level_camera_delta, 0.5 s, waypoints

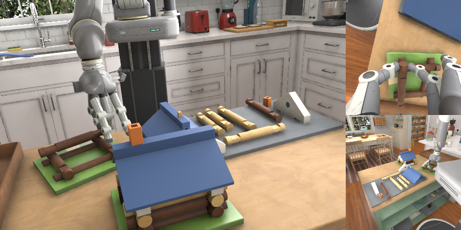R -237 344 822, 4 99 -10, 62 -10 -78, 18, tips 0 -22 175, 30 102 174, 0 20 178, -30 94 176. Base. Camera 410, -3 36 93, 100 7 0

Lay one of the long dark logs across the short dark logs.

R500511500500500500485t500524488i500500500m500460479r500500500 B500500500
